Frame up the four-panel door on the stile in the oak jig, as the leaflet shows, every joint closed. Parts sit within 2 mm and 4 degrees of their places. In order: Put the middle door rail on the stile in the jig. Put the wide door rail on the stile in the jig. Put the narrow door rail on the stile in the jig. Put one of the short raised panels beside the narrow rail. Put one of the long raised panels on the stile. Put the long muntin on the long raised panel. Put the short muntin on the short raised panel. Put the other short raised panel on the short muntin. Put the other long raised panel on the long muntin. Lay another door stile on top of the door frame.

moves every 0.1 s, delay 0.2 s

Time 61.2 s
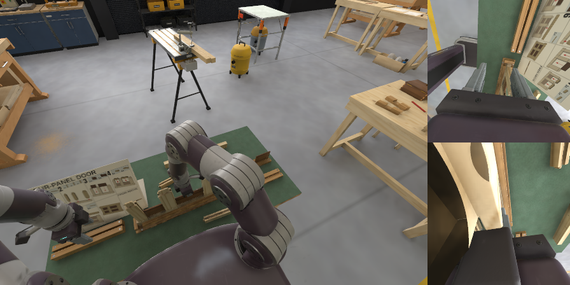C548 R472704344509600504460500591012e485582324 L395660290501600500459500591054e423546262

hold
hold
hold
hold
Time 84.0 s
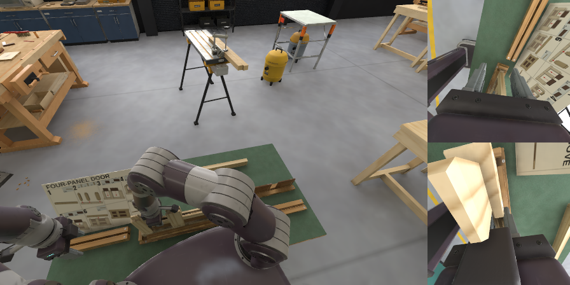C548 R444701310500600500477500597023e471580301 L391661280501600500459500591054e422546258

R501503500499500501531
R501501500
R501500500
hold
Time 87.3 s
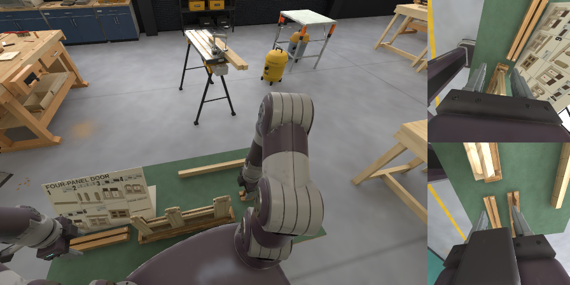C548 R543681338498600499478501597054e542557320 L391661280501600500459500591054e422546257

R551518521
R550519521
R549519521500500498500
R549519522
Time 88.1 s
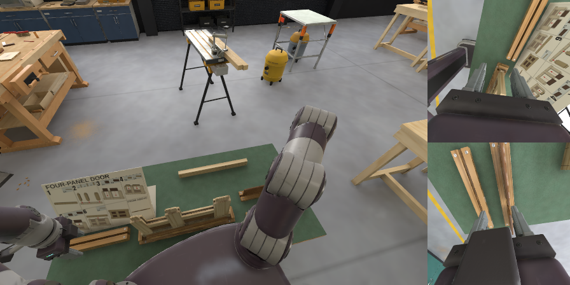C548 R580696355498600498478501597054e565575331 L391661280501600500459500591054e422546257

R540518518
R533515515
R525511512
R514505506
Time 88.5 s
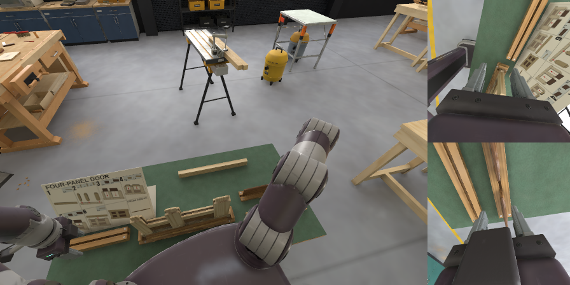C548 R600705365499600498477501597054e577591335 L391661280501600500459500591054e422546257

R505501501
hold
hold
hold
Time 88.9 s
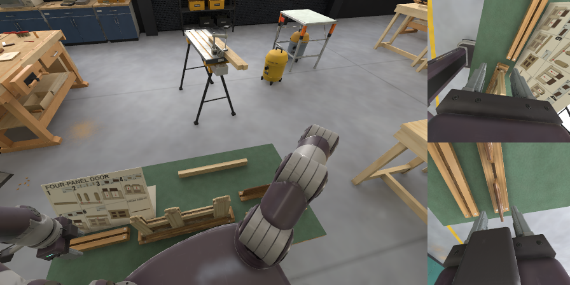C548 R605707367499600499478501597054e578594335 L391661280501600500459500591054e421546257

hold
R499499499
R498499499
hold
hold
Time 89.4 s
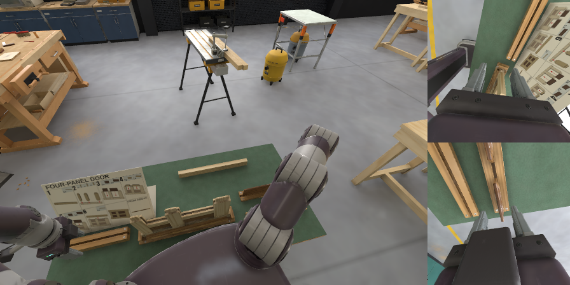C548 R605708367499600499478501597054e578594335 L391661280501600500459500591054e422546257

hold
R496512500
R494524500
R494529500499500501500
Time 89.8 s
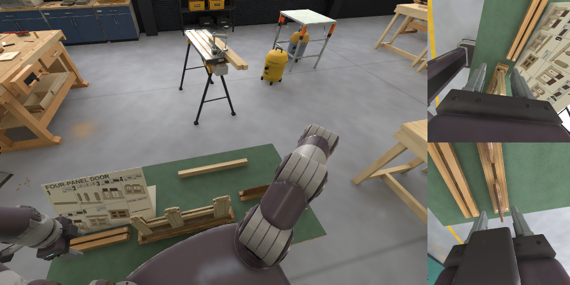C548 R605708367500600499478501597054e578594335 L391661280501600500459500591054e422546257

R498526500
R499522499
R500517499
R500509499
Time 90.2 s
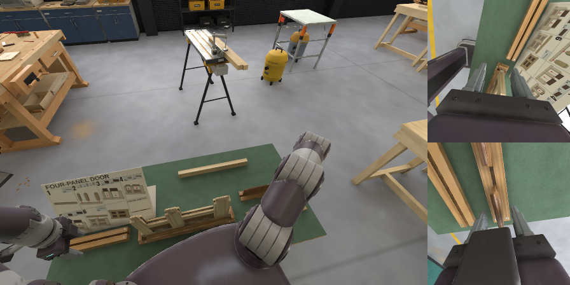C548 R603721367498600498477502597054e579606337 L391661280501600500459500591054e422546257

hold
hold
hold
hold
R499499499500500500460
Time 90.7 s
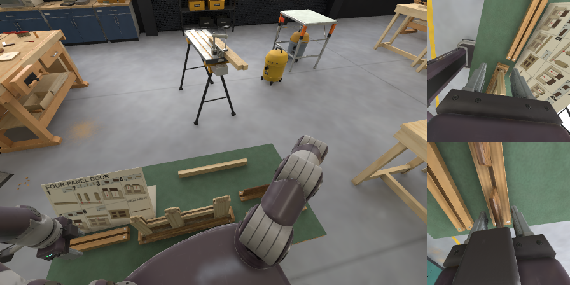C548 R603723368499600498478502597054e579608338 L391661280501600500459500591054e422546257

R499499499500500500460
R500499499500500500460
R500499499500500500479
hold
hold
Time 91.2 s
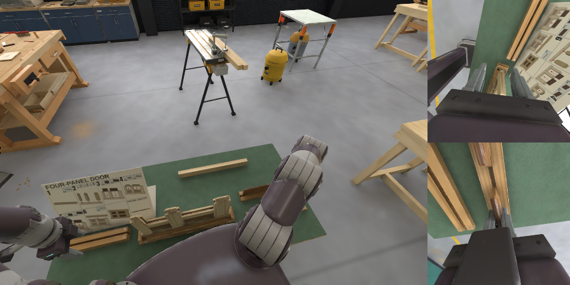C548 R603723368499600498478502597015e579608338 L391661280501600500459500591054e422546257

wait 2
R499486499
R498471500
R494458502
R487452502500500500500
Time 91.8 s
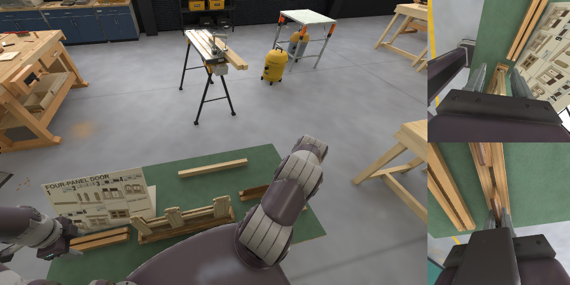C548 R603722367499600498478502597014e579607337 L391661280501600500459500591054e422546257

R477450502
R468452501
R461456499
R456461495
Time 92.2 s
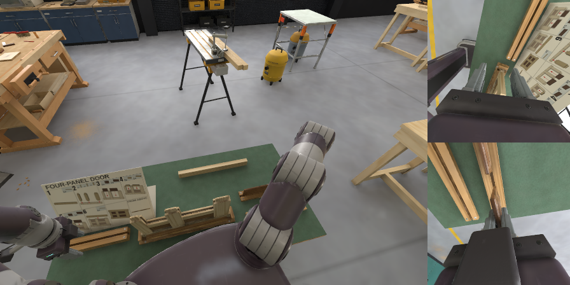C548 R596701369500600499478501597014e571585336 L391661280501600500459500591054e422546257

R452466490
R450469487
R448473484
R447476483
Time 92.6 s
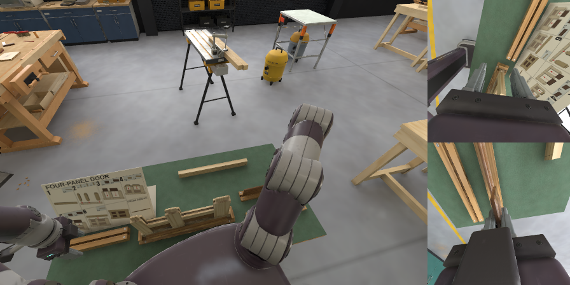C548 R581687367500600499478501597014e562572333 L391661280501600500459500591054e422546257

R448479480
R448480479500500502500
R447482477
R447483477
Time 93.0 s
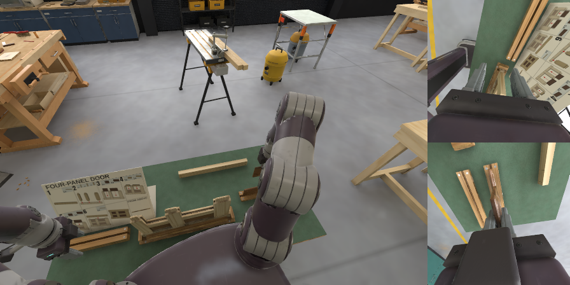C548 R560677361500600499478501597014e549560326 L391661280501600500459500591054e422546257

R447484476
R447485476
R447486475
R447486475
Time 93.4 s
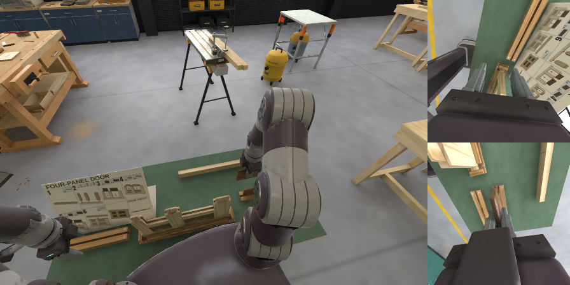C548 R538670352500600499478501598014e536552318 L391661280501600500459500591054e422546257

R447487474
R447488473
R448489473500499502500
R448489473
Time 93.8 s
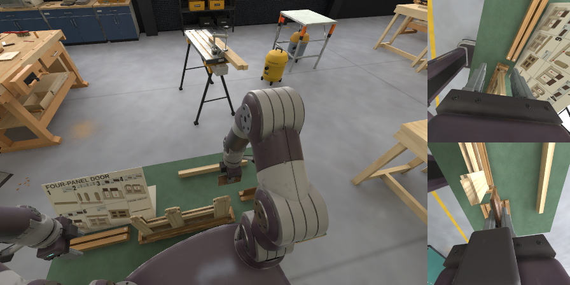C548 R517665342500600499478501598014e526547308 L391661280501600500459500591054e422546257

R448489473499500502500
R448490473
R447491472
R448491472
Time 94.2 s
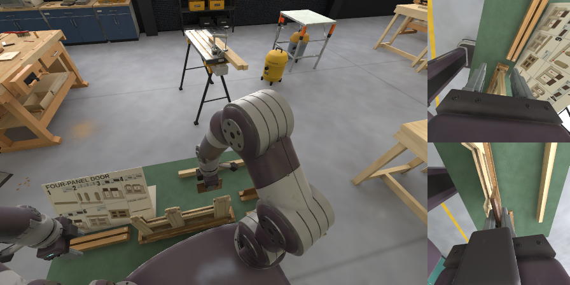C548 R496661331500600500477500597014e518545300 L391661280501600500459500591054e422546257

R448492471
R449493471
R450494471
R449494470
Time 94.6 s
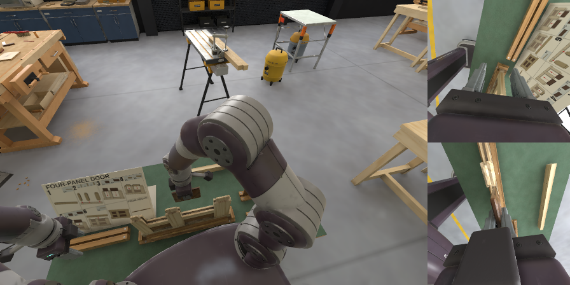C548 R472657318500600500478500597014e507545294 L391661280501600500459500591054e422546257

R452496471
R457498473
R465499478
R474499482
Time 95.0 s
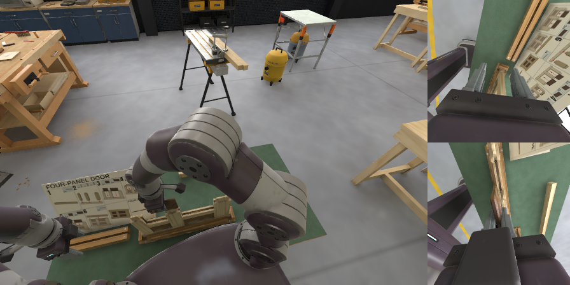C548 R454656308500600500478500597014e499548291 L391661280501600500459500591054e422546257

R486499490
R495499496
hold
hold
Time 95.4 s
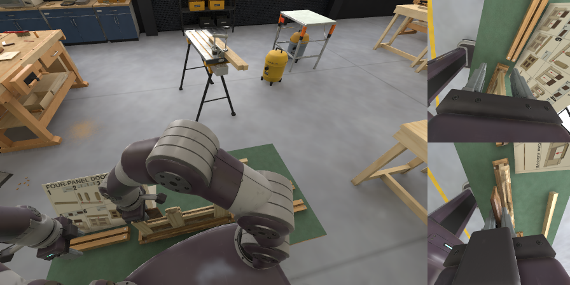C548 R443655301500600500478500597014e493550289 L391661280501600500459500591054e423546257

hold
hold
R502499500
R503499500
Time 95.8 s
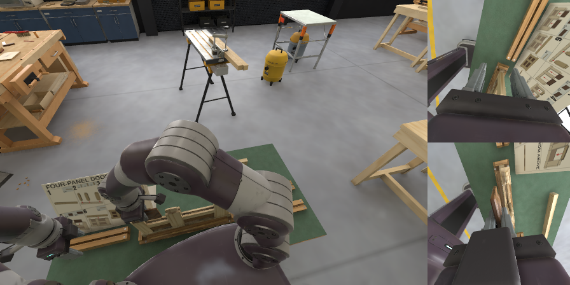C548 R442656301499600500477500597014e492551289 L391661280501600500459500591054e422546257

hold
hold
hold
hold
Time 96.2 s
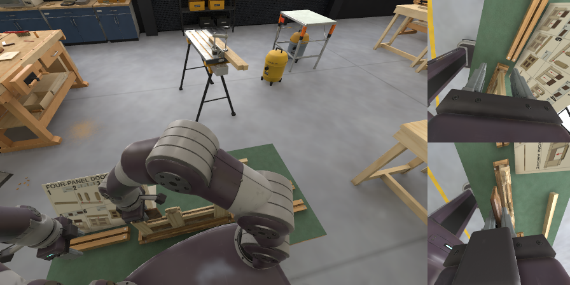C548 R442656301499600500477500597014e492550289 L391661280501600500459500591054e423546257

R501501510
R501504520
R501508522
R501511517
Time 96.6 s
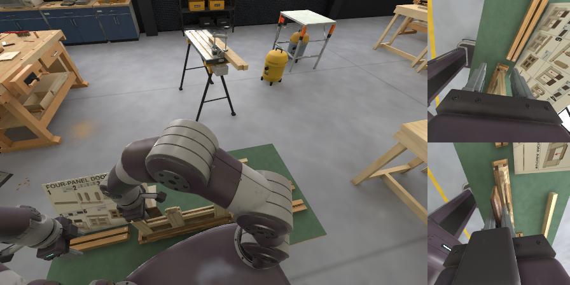C548 R442656304500600499477500597014e492551290 L391661280501600500459500591054e422546258

R501513509
R501513503
R501513500
R502512499
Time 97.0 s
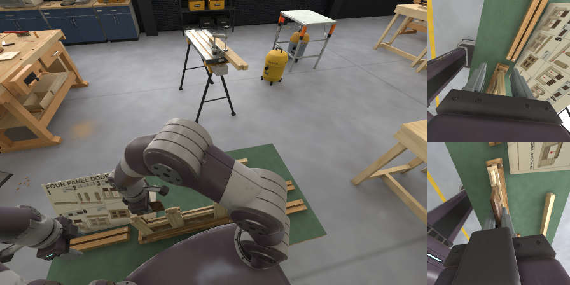C548 R442661309500600499477501597014e489554293 L391661280501600500459500591054e423546257

R502513499
R502513500
R501513500
R501512499
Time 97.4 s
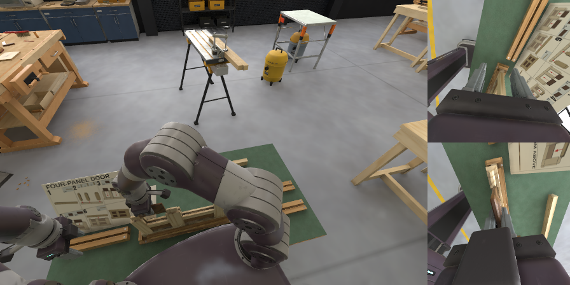C548 R442667310500600500477500597014e487557295 L391661280501600500459500591054e423546257

R502508499
hold
R502499500
hold
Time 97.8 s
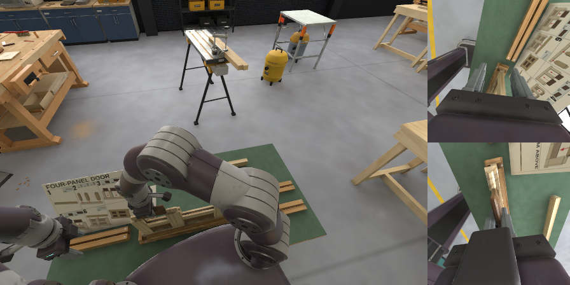C548 R442672309499600500477500597014e484560295 L391661280501600500459500591054e423546257

R501500500
R501509499
R501519499
R501525500
R501525500
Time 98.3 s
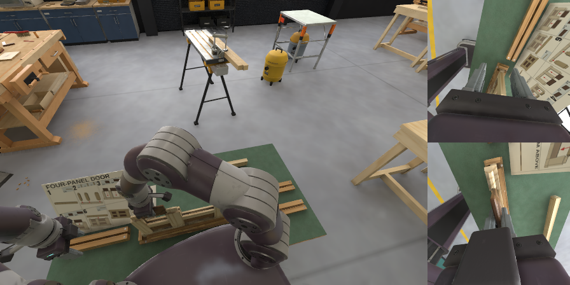C548 R442673310499600500477500597014e483561296 L391661280501600500459500591054e422546257

R502522500
R501518500
R501514499
R502511499
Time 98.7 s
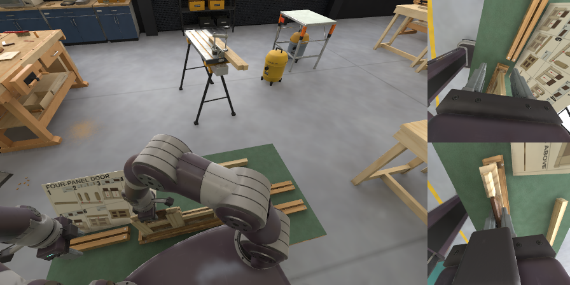C548 R442684310500600500477500597014e479568297 L391661280501600500459500591054e423546257

R502506499
R502503499500500501500
hold
hold
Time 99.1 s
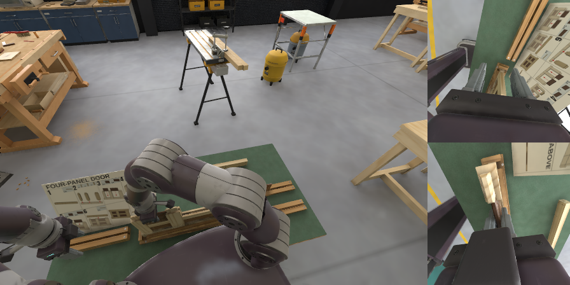C548 R442688310500600500477500597014e477571298 L391661280501600500459500591054e422546258

R501502500500500501540
R501501500
R501499500
hold
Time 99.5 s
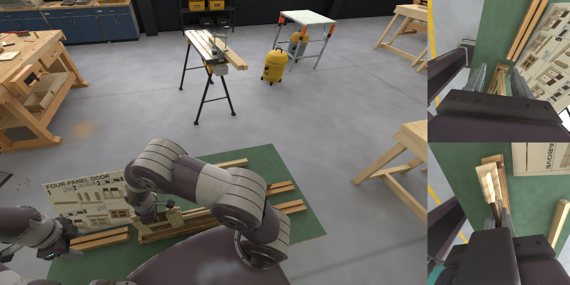C548 R442688310499600500477500597029e477571298 L391661280501600500459500591054e422546258

hold
hold
hold
hold
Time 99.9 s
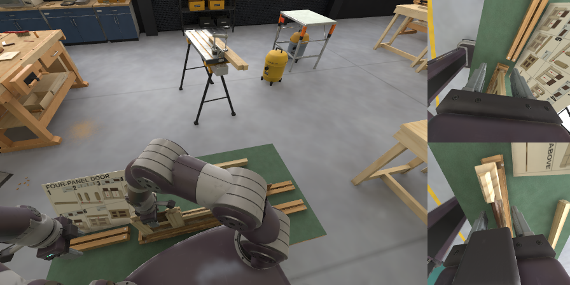C548 R442688310499600500477500597054e477570298 L391661280501600500459500591054e423546257

R501482500
R501465502
R502455511
R505456523
R515470535
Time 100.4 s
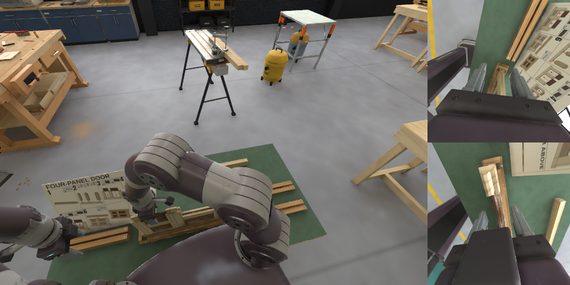C548 R442679310498600500477499597054e480566297 L391661280501600500459500591054e423546257

R527488542500500499500
R540503539
R548511532
R553514524
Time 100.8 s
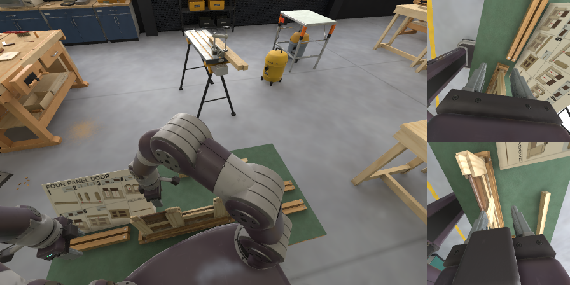C548 R449669325498600500477500597054e489558302 L391661280501600500459500591054e423546257

R555515519
R556516516
R556517514
R557517513
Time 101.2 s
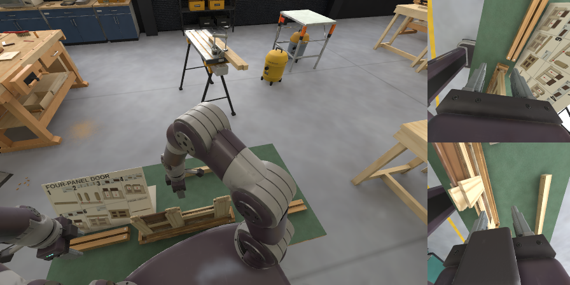C548 R473676336498600499477500597054e499558312 L391661280501600500459500591054e422546257

R557517512
R558518511501500498500
R557518511
R557518510
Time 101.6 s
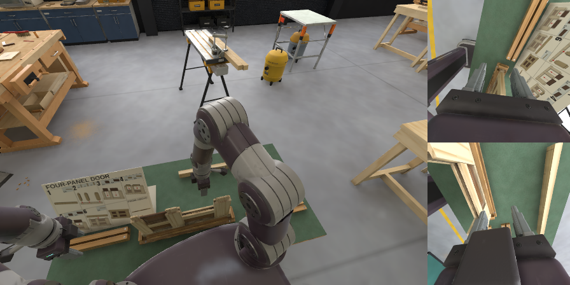C548 R493682340498600499477500597054e507560318 L391661280501600500459500591054e422546257

R556518510
R558518511
R558518511
R557519511
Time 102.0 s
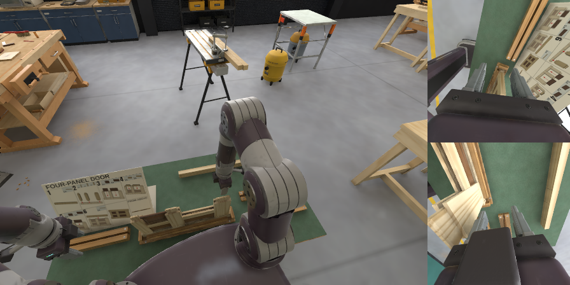C548 R515690345498600499477500597054e519564327 L391661280501600500459500591054e422546257

R557519511500500498500
R556519512
R555519512
R553518513
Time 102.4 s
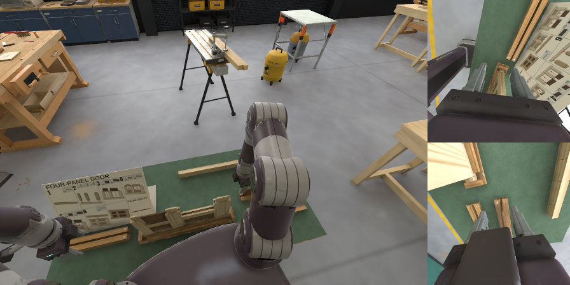C548 R538698351498600499477501597054e535572333 L391661280501600500459500591054e422546257

R549517512
R539513510
R530510507
R517505504
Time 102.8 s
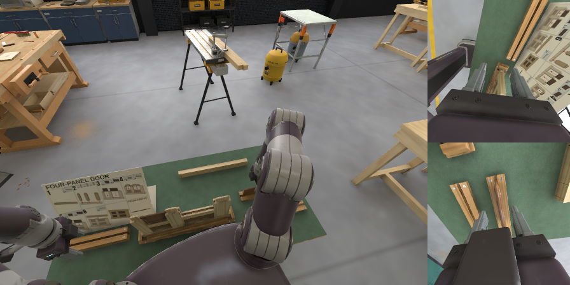C548 R559706357498600499477501597054e553582337 L391661280501600500459500591054e422546257

R507501501
R501499499
hold
hold
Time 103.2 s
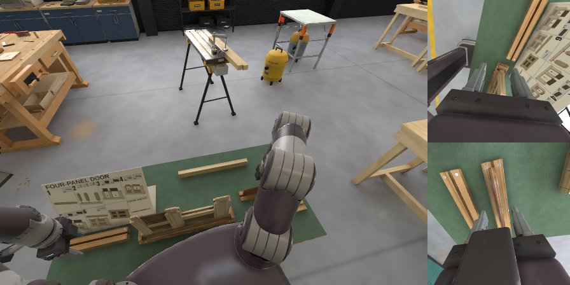C548 R564708358499600499477501597054e556584338 L391661280501600500459500591054e422546257

hold
hold
R499499499
hold
hold
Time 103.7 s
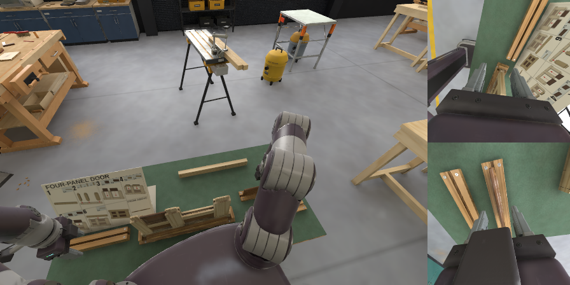C548 R563708358499600499477501597054e556584338 L391661280501600500459500591054e422546257

hold
R497512499
R495524499500501500500
R496528499
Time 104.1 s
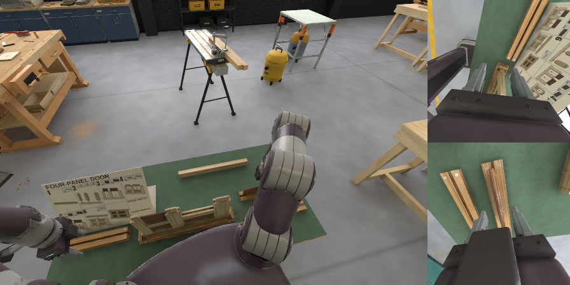C548 R563708358499600499477501597054e556584338 L391661280501600500459500591054e422546257

R498524499
R499521499500500500500
R500516498
R500508499
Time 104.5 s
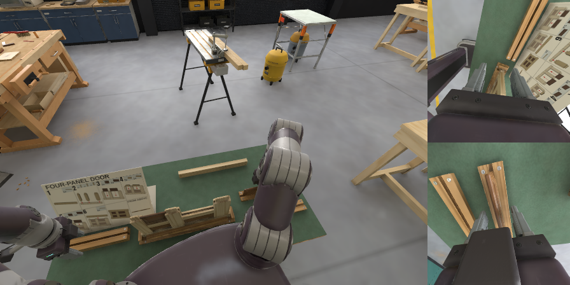C548 R562719358499600499478501598054e556593341 L391661280501600500459500591054e422546257

R500502499
hold
hold
R500499499500500500460
R500499499500500500460
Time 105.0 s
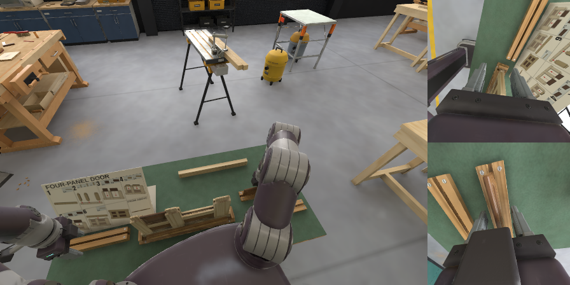C548 R562723358499600498478501598054e556598342 L391661280501600500459500591054e422546257

R500499499500500500460
R500499499500500500485
hold
hold
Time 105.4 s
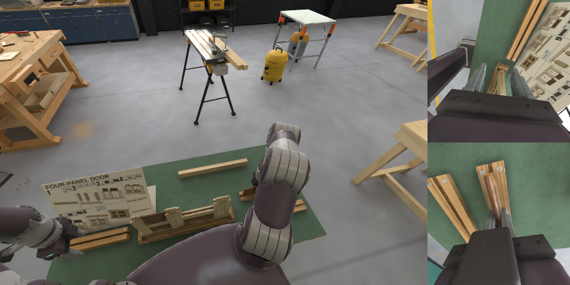C548 R562723358499600498478501598014e556598342 L391661280501600500459500591054e422546257

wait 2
R500487499
R498474499
R491463496
R481459491500500500500
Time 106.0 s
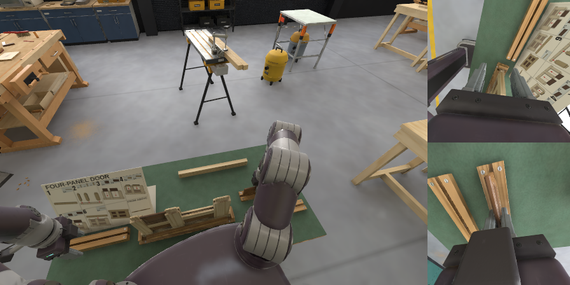C548 R562720358499600499478501598014e556596342 L391661280501600500459500591054e422546257

R471458487
R464461485
R459464483
R457467482
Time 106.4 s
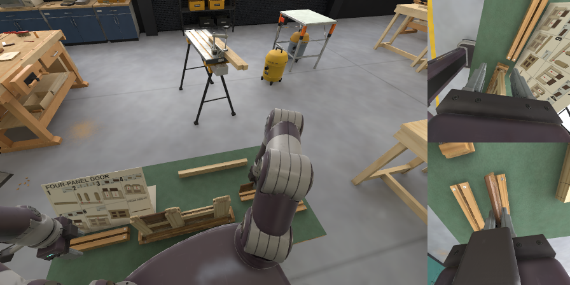C548 R551701354500600499478501598014e547577336 L391661280501600500459500591054e422546257

R456469482
R455470481
R454470481500500502500
R454471481
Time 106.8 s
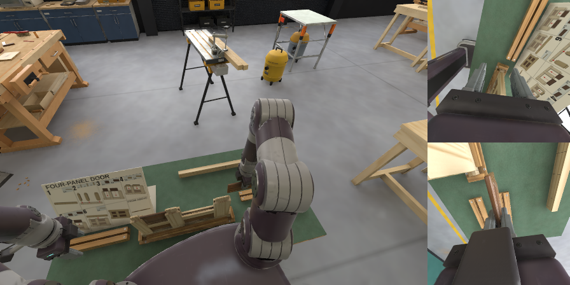C548 R536690347501600499478501598014e537567330 L391661280501600500459500591054e422546257

R455471481
R455470481
R454470482
R454471481
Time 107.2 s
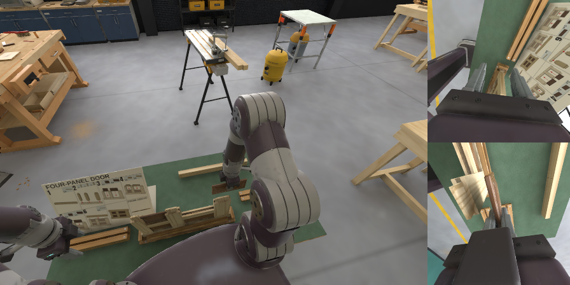C548 R517678340500600500478500598014e525556319 L391661280501600500459500591054e422546257

R455471481
R456471481
R458472483
R462475485
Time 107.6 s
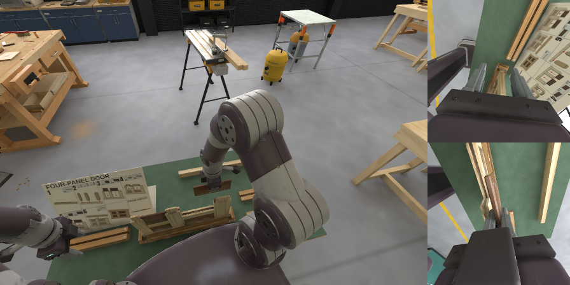C548 R499666333500600500478500598014e518548306 L391661280501600500459500591054e422546257

R468479487
R476484490499499501500
R487491494
R495496498500500501500
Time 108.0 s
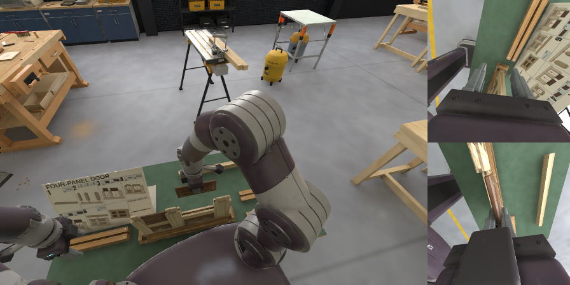C548 R484656327500600500478500598014e515544298 L391661280501600500459500591054e422546257

R500499499
hold
hold
hold
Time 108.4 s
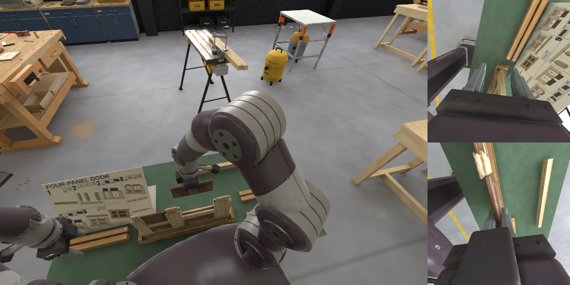C548 R482655326499600500478500597014e515543296 L391661280501600500459500591054e422546257

R501500500
hold
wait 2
R505502490
R509505482
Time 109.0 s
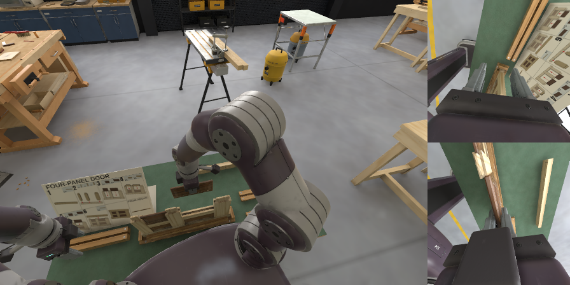C548 R482655326499600500478500597014e514543296 L391661280501600500459500591054e422546257

R508508482
R505511488
R503513494
R502513498
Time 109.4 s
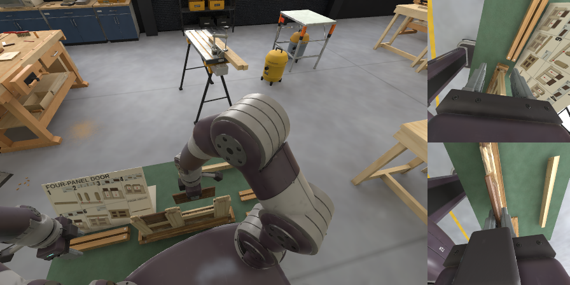C548 R485659320499600500478500597014e515543295 L391661280501600500459500591054e422546258

R501513500
R501513500
R501512499
R501512499
